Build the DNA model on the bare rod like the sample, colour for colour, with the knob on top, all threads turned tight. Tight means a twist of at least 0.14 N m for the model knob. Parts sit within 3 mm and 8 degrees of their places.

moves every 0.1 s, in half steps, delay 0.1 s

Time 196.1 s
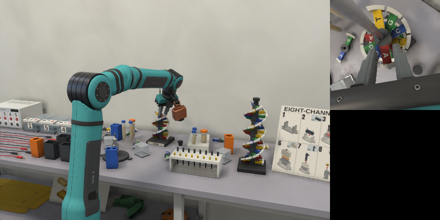C515 R496604636479588542589500546026

R549418497501494490500
R559408518503490482503
R561408552502484478500
R546412583503480474503
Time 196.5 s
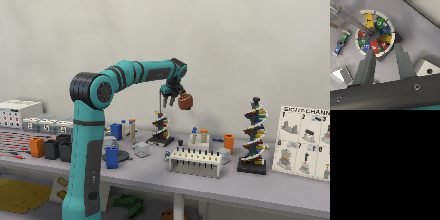C515 R504592637483589542587493549032

R512424607501476475500
R475436615500474477500
R431454610497470481500
R400472599494468484500
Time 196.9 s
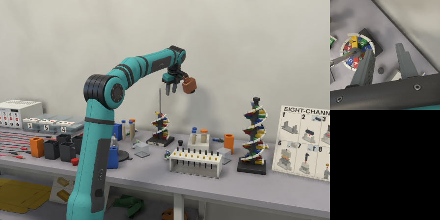C515 R506579654490592539577482561035

R375496586491466487500
R364514575490468491500
R358532563489468493500
R359542553491470495500
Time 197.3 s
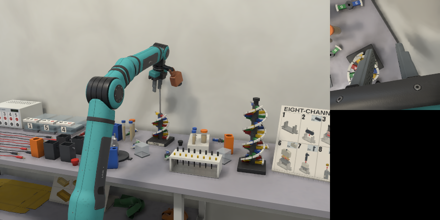C515 R482580671491595531560481578035

R361554545490472497500
R362564541492474498500
R365570538492478500500
R368576536494480500500
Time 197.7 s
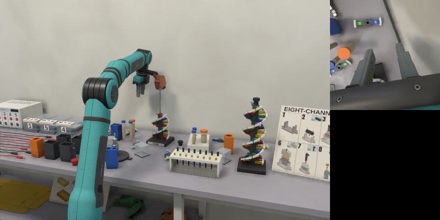C515 R461589679489596524547484587035

R371580533494482500500
R373586534496482501500
R377590533494484500500
R383594534494486500500
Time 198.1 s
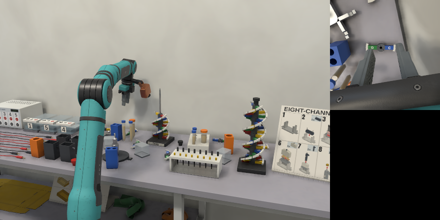C515 R438604686486597519537487592035

R391598536490488499500
R401600537487490501500
R418592534485492500500
R437582526487494501500
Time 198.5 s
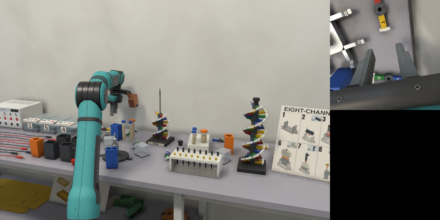C515 R419622693486598511530493595035

R458558518489496501500
R475538510493496502500
R489516503
hold
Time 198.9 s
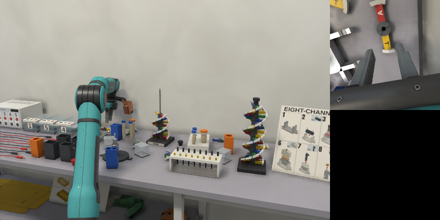C515 R411633696485599505528500596035

R499496496500500500500
hold
hold
R501504498
R500514500
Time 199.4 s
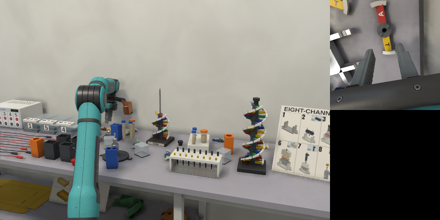C515 R411633696485599504527500596035

R500530500500502500500
R499542502
R498548499
R498548499500502500500
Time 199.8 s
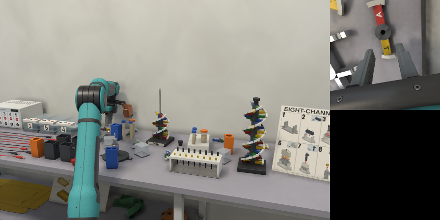C515 R411639697485599504528500596035

R499536498
R501522498
R501508498
hold
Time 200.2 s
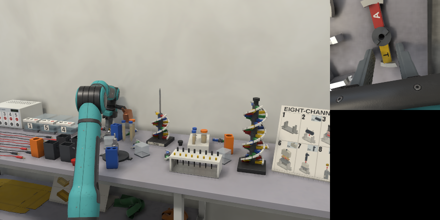C515 R411645697485599504529500596035

hold
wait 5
R501496498500500500465
hold
hold
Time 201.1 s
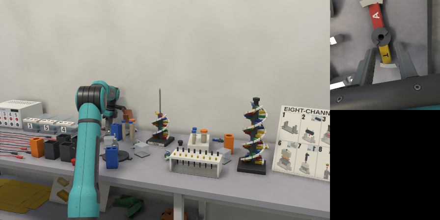C515 R411646697485599504529500596013

hold
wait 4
R501486498
R501474496
R502450494
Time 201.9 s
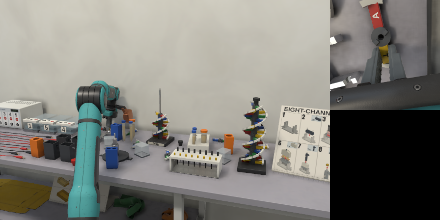C515 R411644697485599504529500596013

R502430486502496501500
R506408471502490501500
R513392452504482501500
R524386426504468501500
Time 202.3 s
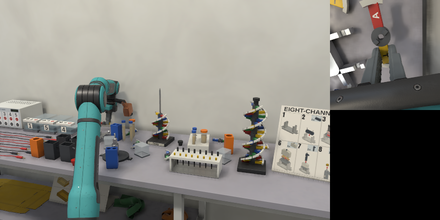C515 R411633694485599505526500597013

R534386408504456501500
R547390395504440499500
R558392394505428497500
R570398397506416493500
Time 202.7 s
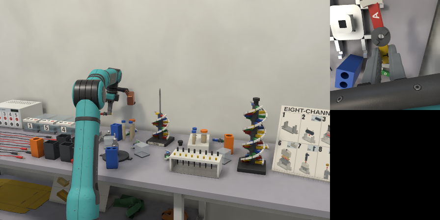C515 R417613679483599503498497600013

R578402403506410491500
R583406415506406491500
R589408425507404489500
R590412435505402489500
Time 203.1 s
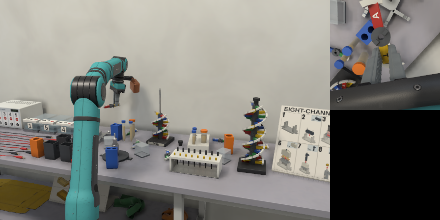C515 R431597662488599499446494584013

R594414445503402488500
R594416453501402488500
R598420460499404489500
R597420464497402489500
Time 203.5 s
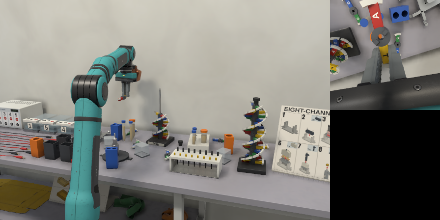C515 R447582653496600496408498538013

R598420469495402488500
R597422472494402490500
R596428476492404490500
R593436480492404492500
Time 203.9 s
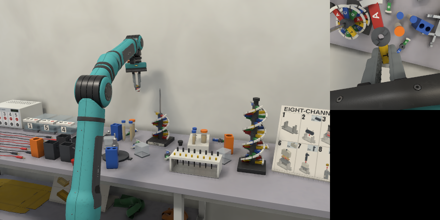C515 R466567648506600494404505473013

R590446481489404493500
R583466485488406497500
R576488488488412499500
R558512491489428501500
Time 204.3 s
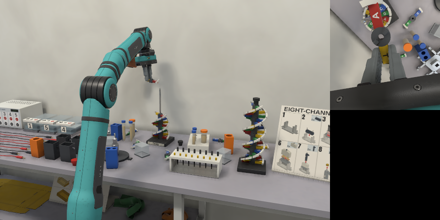C515 R481561645513599493434504425013

R542526491493446502500
R522532494496468501500
R512530495498484501500
R503518497
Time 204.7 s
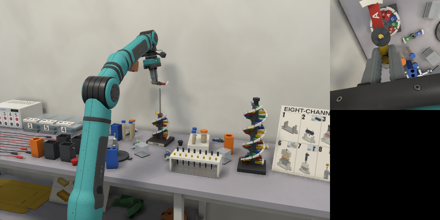C515 R487566644514599493455500411013

hold
hold
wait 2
R501502498
R501506498
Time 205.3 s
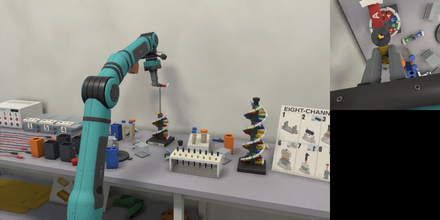C515 R487567644513599493456500410013

R501510496
R501512496
R499512496
R499512498
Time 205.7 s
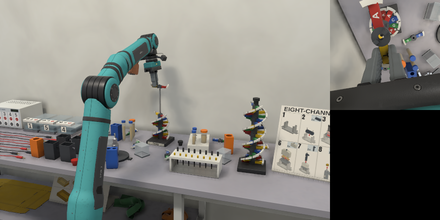C515 R487569645513599493455500410013

R499510498
R501510496
R501510496
hold
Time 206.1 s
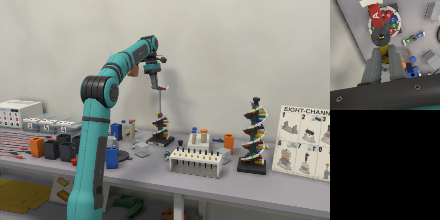C515 R487572645513599493455500410013

hold
R503500497
R503498497
hold
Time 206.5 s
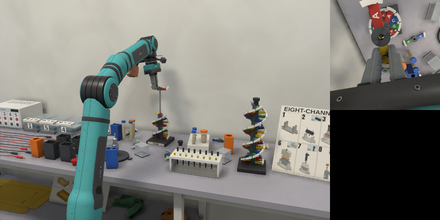C515 R487572645514599493456500410013

R501500496
R499502496
R499504496
R501502496
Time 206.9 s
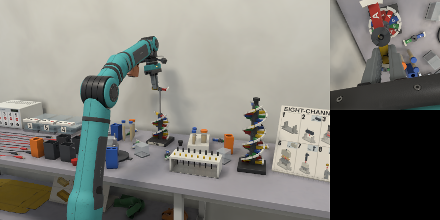C515 R487573644513599493455500410013

hold
hold
R501502496
R501506496
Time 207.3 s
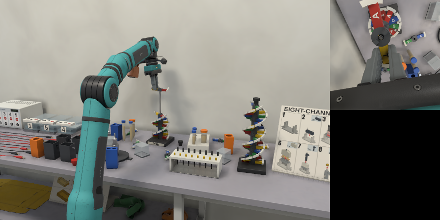C515 R487573644513599493455500410013

hold
hold
hold
R501510498
R501524498
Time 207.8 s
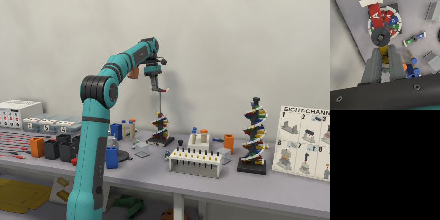C515 R487574644513599493455500410013

R501552498
R499572496
R501596496
R501606496
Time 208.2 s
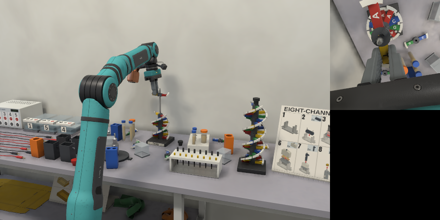C515 R487582645513599493455500410013

R501602498
R501586498
R499558496
R499536496
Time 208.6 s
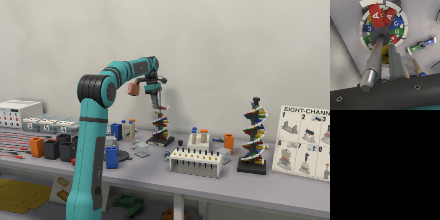C515 R487601645513599493455499411013

hold
R501504498
hold
hold
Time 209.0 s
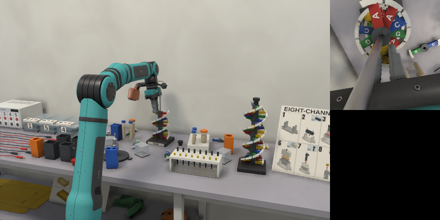C515 R487605644513599493456500410013

hold
R501498496500500500513
hold
hold
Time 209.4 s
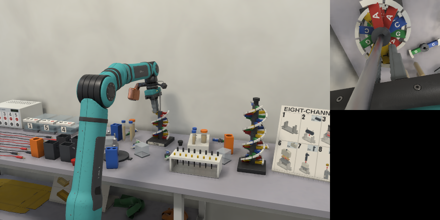C515 R487605644514599493455500410026

hold
R499494498
R498486499
R496474501502500501505
R489452503504506499500
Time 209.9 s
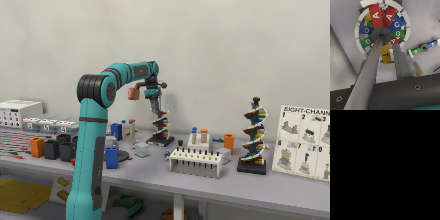C515 R487603645513599493455500410031

R480434505506514500518
R465424505511530499500
R455426506517546498526
R445440504523564500500
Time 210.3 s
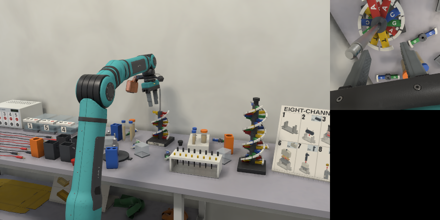C515 R482592646513599497442505418070

R439454502526578503529
R442470501525586507500
R444478501523590508513
R447488504520590512500
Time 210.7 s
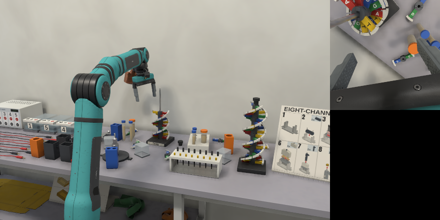C515 R473586647512599504414512451108

R448496507517590513500
R449500511517590515500
R448504515515592514500
R449508521512592516500
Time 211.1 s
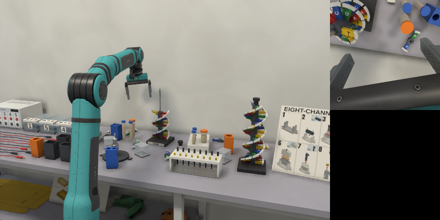C515 R463585649508599509400507505109

R451514526510592515500
R454518531508592517500
R456522532508592517500
R459524536506592516500
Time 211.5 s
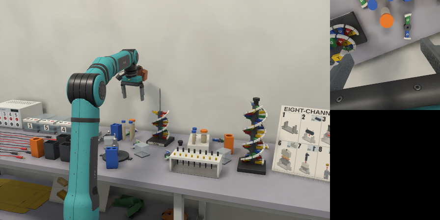C515 R455588654504599512419497558109

R460528539506590516500
R463532546505590518500
R468536547505592518500
R474542551504592518500
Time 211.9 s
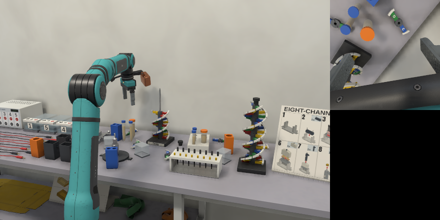C515 R447595663501599514469487594109

R479550554500592516500
R487564556498590516500
R495580557494588513500
R505602549491580510500
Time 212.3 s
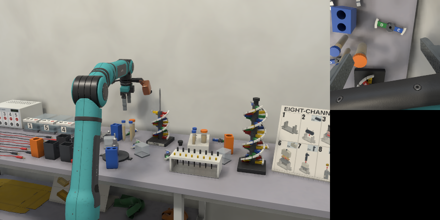C515 R445604672499599514518487597109

R512616541486570506500
R516618525485554502500
R517606515484538500500
R511580505486522498500
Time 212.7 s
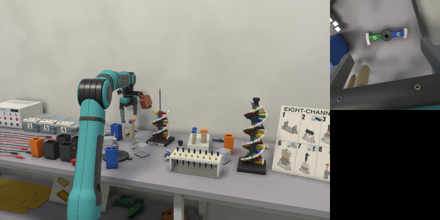C515 R446624679500600506556495583109

R508552500490510499500
R504524499496504501500
R503506497
hold
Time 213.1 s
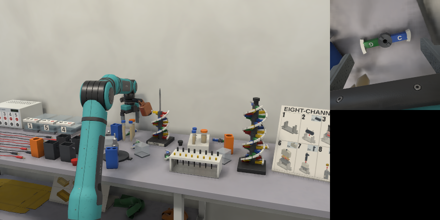C515 R448633680500600500562500578109

hold
R499504498
R499514498
R499530498500498500500
R501542498
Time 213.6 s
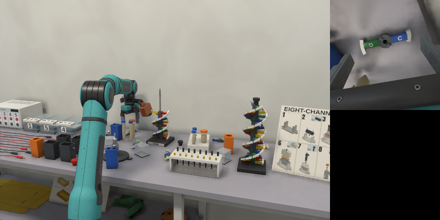C515 R448635679500600500562500578109

R501548498
R501546498
R501534498
R499522496
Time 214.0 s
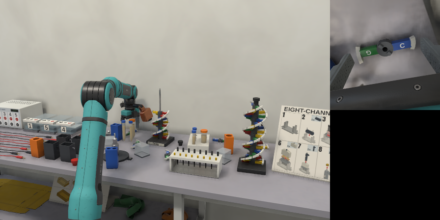C515 R448644680500600500561500579109

R501508496
hold
R501498498
hold
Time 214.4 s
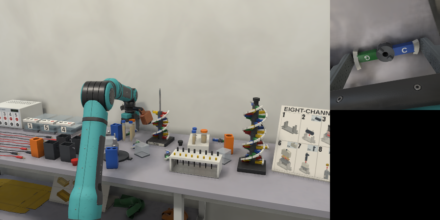C515 R448646680500600500561500579109

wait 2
R501496498500500500460
R501496498500500500460
R501496498500500500460
R501496498500500500490
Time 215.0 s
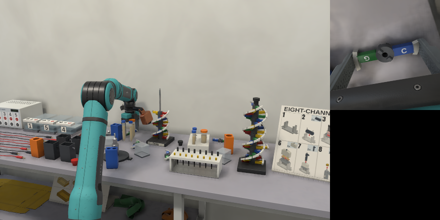C515 R448646680500600500561500579099

R501496498500500500490
R501498498500500500490
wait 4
R501486496
R499474498
R499448498502498499500
R497424497505494497500
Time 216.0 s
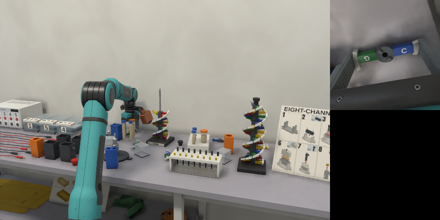C515 R448644680500600500561500579099

R495394495510488494500
R494374492515480492500
R497356489520470489500
R507350483524462488500
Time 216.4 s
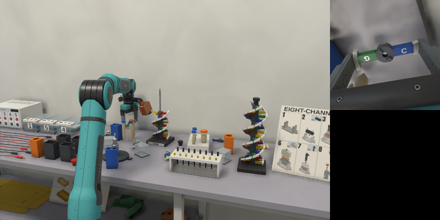C515 R447629679503600505556495582099

R526352472525456490500
R546362459522454494500
R566376441516452500500
R578388428512450503500
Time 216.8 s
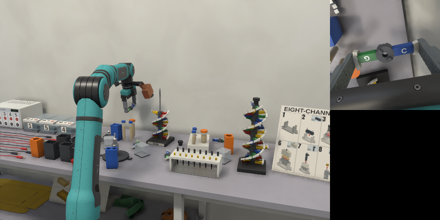C515 R450604675506598519533480592099

R585406409507450506500
R586420397504450507500
R582440381502450509500
R575458371499448510500
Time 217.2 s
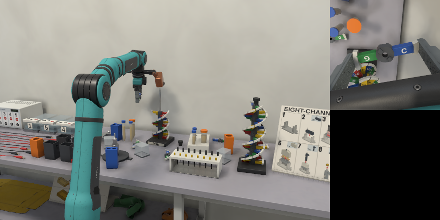C515 R466585659494597525501475597099

R563482360500448508500
R550502354498448508500
R539526349498448506500
R529542348495446503500
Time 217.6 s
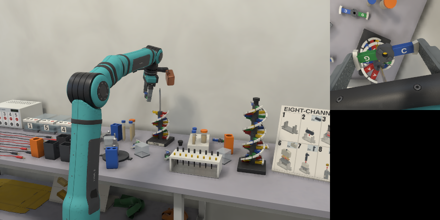C515 R477583635481596521472474593099

R520560350494444498500
R509570353495442496500
R502580357494440492500
R499586359494436490500
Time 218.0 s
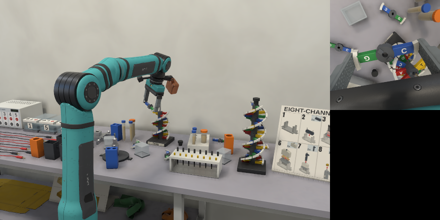C515 R480592612476596513446476581099

R497590360495432486500
R496592362498426485500
R493590365501422482500
R495588368503416480500
